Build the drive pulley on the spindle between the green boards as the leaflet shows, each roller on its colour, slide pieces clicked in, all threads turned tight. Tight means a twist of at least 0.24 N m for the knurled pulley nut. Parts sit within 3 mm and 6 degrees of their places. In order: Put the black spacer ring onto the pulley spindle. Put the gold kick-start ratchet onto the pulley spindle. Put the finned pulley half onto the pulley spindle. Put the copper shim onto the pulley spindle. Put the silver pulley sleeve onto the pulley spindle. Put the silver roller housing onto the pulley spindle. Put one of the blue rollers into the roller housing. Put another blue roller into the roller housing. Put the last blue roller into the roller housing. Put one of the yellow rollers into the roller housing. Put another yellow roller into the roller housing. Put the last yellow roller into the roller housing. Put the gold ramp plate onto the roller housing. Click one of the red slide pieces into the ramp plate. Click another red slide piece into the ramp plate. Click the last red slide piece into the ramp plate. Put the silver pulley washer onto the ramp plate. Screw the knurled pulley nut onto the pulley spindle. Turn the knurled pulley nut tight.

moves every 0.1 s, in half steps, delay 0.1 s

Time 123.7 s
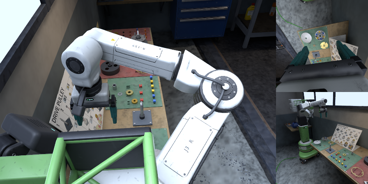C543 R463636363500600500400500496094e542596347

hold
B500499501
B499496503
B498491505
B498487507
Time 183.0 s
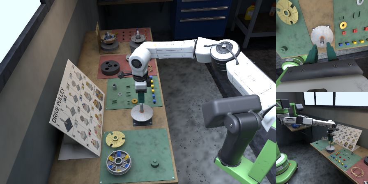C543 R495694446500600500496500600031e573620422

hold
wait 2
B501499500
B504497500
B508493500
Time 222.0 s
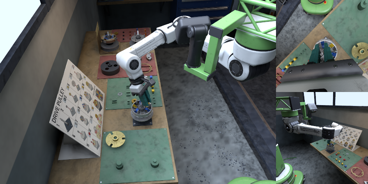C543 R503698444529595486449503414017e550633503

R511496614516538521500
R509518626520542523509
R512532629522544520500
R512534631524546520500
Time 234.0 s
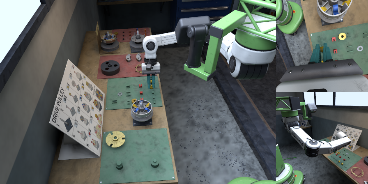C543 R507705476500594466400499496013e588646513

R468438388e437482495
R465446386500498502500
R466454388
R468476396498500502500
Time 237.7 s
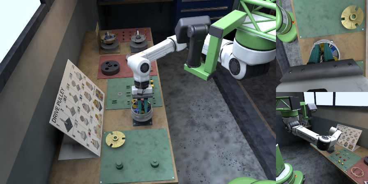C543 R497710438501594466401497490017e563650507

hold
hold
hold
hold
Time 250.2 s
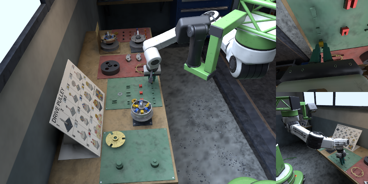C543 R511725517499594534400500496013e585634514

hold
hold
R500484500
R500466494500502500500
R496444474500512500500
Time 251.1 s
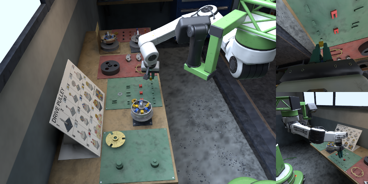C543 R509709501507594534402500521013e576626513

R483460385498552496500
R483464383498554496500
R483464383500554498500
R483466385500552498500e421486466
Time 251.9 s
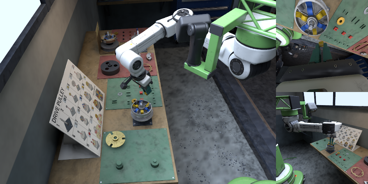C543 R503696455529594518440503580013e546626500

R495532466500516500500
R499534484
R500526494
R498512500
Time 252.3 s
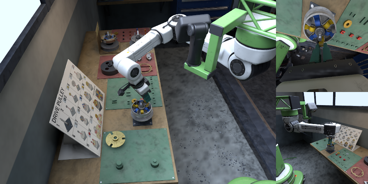C543 R503702451531594516446504584013e542630498

hold
hold
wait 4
R500506500
R500512502
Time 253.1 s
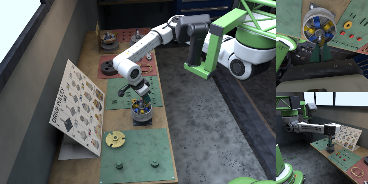C543 R503703451531594516446503584013e542631498

R500516500
R502516500
R502516498
R500514500
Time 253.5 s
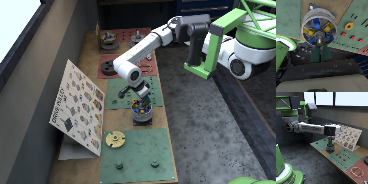C543 R503706451531594516446504584013e542632498

R500512500
R500510500
R498510502500496500500e500514500
R498508502500492500500e500512500
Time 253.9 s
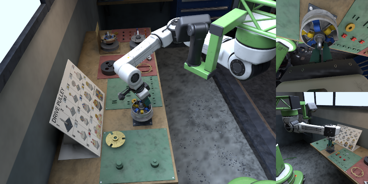C543 R503709451531594516446503584013e542634498

R498504502500492500500e500506500
Re500498500
hold
hold
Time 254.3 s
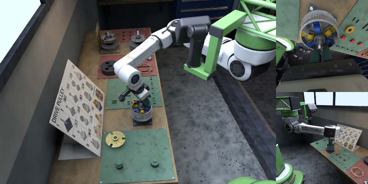C543 R502710451530594517442504581013e542636498

R500500500500500500510
R500500500500500500504
hold
hold
hold
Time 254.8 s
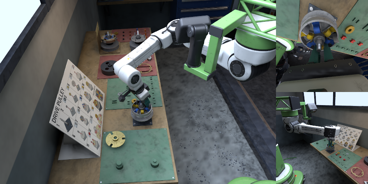C543 R502710452530594517442503581021e542635498

hold
hold
hold
hold
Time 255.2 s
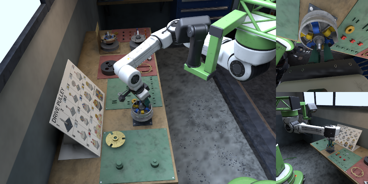C543 R502710451530594517442504581017e542636497

hold
hold
hold
R500484500
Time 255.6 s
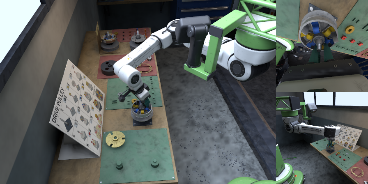C543 R502710451530594517442504581017e542636497

R500468500
R498448496500500502500
R491438489498496502500
R468448468496490506500
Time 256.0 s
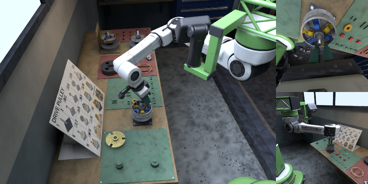C543 R502702451529594517442503581017e542630498

R446468446493482511500
R426488427489476515500
R418502418487472517525
R413514412485470517500
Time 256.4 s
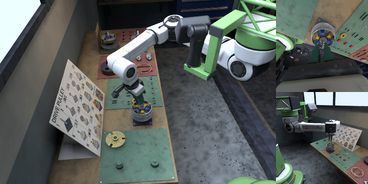C543 R489697439519597515430503572017e532629489

R413520412485470517500
R417532416485474517500
R426544421485476515500
R439562436487480511500
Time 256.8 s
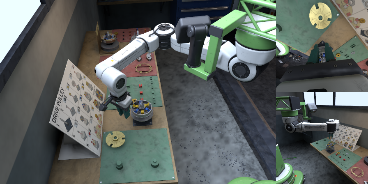C543 R472702421506600507417501556031e521635477

R454574451489484509500
R472574470492490507500
R485564485
R494546496498498502500
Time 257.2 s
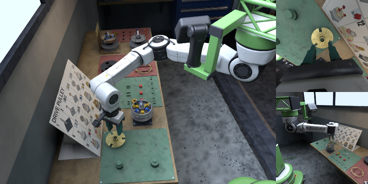C543 R464716411500600500412500547042e518644471

R500530500
R500514500
hold
hold
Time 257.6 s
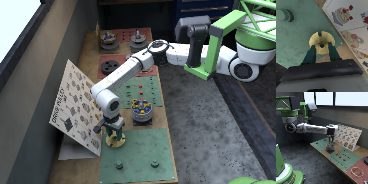C543 R463722411500600500412500547042e518646470

hold
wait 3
R502508500
R502518500500500500477
R500520502
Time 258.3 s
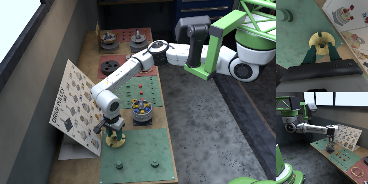C543 R463724411500600500412500547042e518647470

R498514500
R500508500
hold
hold
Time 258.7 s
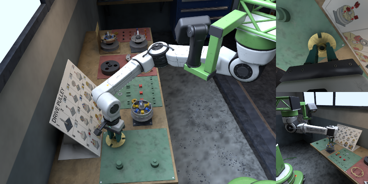C543 R463726411500600500412500547027e518648470

hold
hold
hold
R500482500500500500492
R502460500
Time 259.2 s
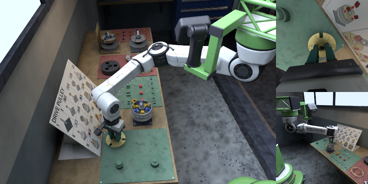C543 R463726411500600500412500547026e518648470

R507428508
R517406519500498500500
R539404543
R561418564500496498500
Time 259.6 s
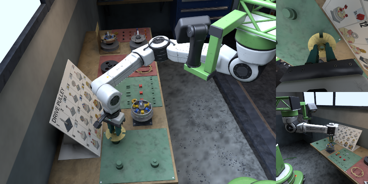C543 R466710414499600500411499546026e522638477

R576436581500496498500
R583448586500496498500
R585458590502496498500
R583468586502496498500
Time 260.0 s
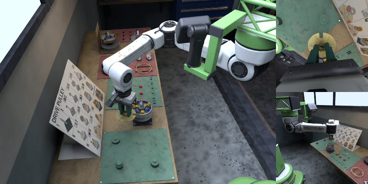C543 R481697431499600500410500544026e538630495

R570486573500496498500
R555502558e567508541
R533516534500498498500
R513520513
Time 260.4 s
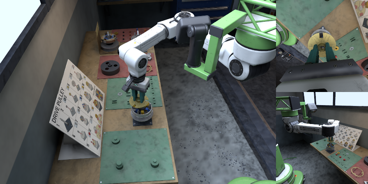C543 R495695445500600500409500542026e553630504

R504514502
hold
hold
hold
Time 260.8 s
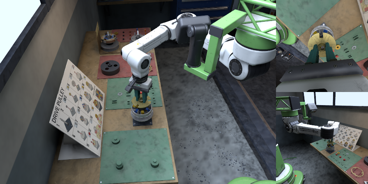C543 R496698446501600500409500541026e553631505

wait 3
R498502500500486502500
R498504500500474502500
R500510500500480500500
R500514500
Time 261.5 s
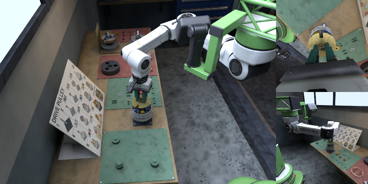C543 R495698446500600500405500530026e553632505

R500518500
R500520500
R500520500
R500520500
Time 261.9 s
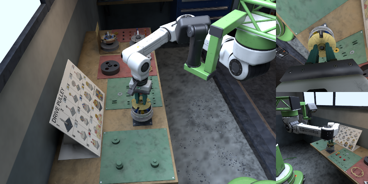C543 R495703446500600500404500529026e553634504

R500518500
R500516500
R500508500
hold
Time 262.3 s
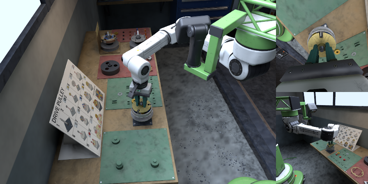C543 R495707446500600500404500529026e553636504

hold
R500500500500500500510
hold
hold
R500498500
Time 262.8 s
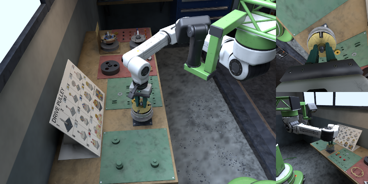C543 R495707446500600500404500529034e553636504

hold
hold
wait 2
R500484500
R500466504
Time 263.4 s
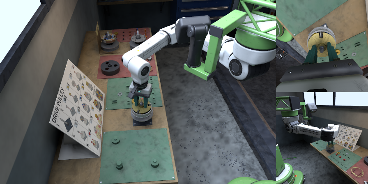C543 R495707446500600500404500529036e553636504

R501450518500494502500
R501446538500488502500e527476516
R501466570500478500500
R501496596500470498488
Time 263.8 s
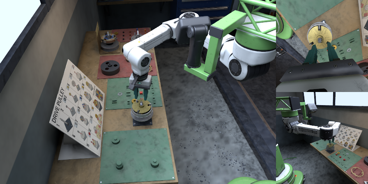C543 R495697454499600500402499521036e559631507

R502528604500468500500
R501558592500470500500
R501582570500478500500
R499590544502484500500
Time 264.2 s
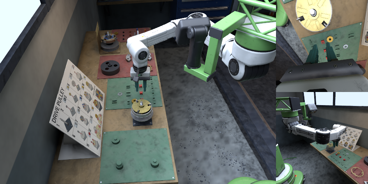C543 R495707474500600500400500500024e568636511

R500584524
R501572510
R500550504500498502500
R500530500
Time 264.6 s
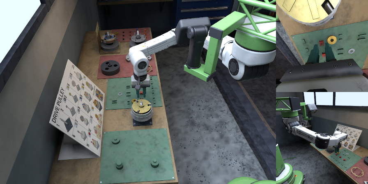C543 R495723477500600500400500496024e568644510

R500512500500500500500
hold
hold
hold
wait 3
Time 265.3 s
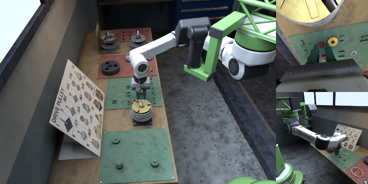C543 R495724477500600500400500496024e568645510

R502508500
R504518500500500500485
R504520500
R502516500
R500510500
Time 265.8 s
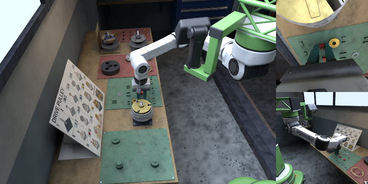C543 R496727477500600500400500496018e568647509

R500504500
hold
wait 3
R500486500
R500462498
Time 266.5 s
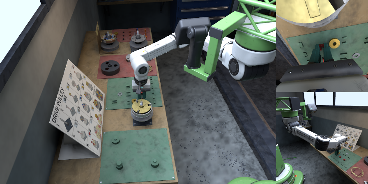C543 R496727477500600500400500496015e568647510

R500424494500496500500e505462508
R497398488500490500500e498448506
R492390473500480500500e486438501
R488400453500468498500e471442494
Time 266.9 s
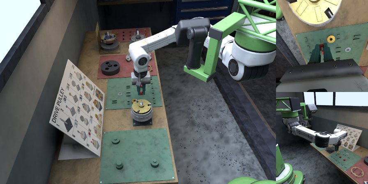C543 R495708474499600500401499488015e568636511

R485432433500452498500e455464485
R482464421500444500500
R482490423500446500500
R485504437500456500500
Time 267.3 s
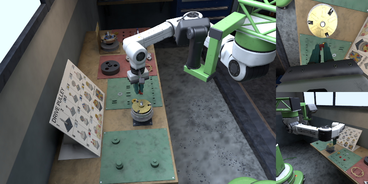C543 R492698461500600500410500457015e561631508

R491516461500472500500
R497518482500486500500
R498512494
hold
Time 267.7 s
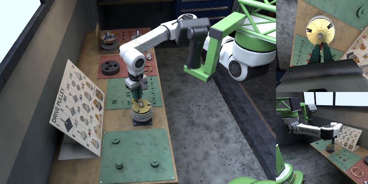C543 R490702453500600501419500441015e554633505

hold
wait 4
R502506500
R500512500498500500500
R500514500
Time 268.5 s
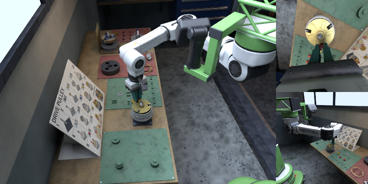C543 R490703453500600500419500442015e554633505

R500512502
R500510502
R500508502
R500506500498500498500
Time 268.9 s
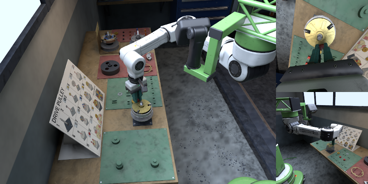C543 R490705454500600499419500442015e554635505

R500506500496500496500
R500508500489500493500
R500510500483500489500
R500512500485500491500
